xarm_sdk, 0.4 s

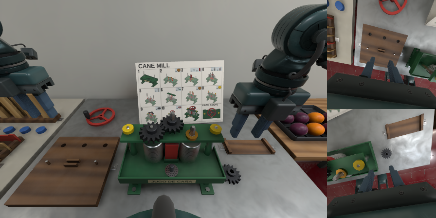R 326 -199 201, 0 0 -100, -1 -100 0, 43. L 383 329 212, 0 -1 -100, 1 -100 1, 37. Base. Head 0 38. Camera 116 0 433, 79 0 -61, 0 -100 0
right.set_servo_cartesian([325.7, -199.4, 200.7, -179.8, -0.2, -0.3])
right.set_gripper_position(332)
left.set_servo_cartesian([383.0, 329.4, 212.3, 179.7, 0.2, 0.4])
left.set_gripper_position(289)
base.move(0.0, 0.0, 0.0)
head.move(0.1, 37.8)

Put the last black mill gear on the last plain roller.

right.set_servo_cartesian([324.5, -228.2, 114.3, -180.0, -0.1, -0.4])
left.set_servo_cartesian([383.0, 329.6, 211.8, 179.7, 0.3, 0.4])
left.set_gripper_position(287)
head.move(0.0, 37.8)
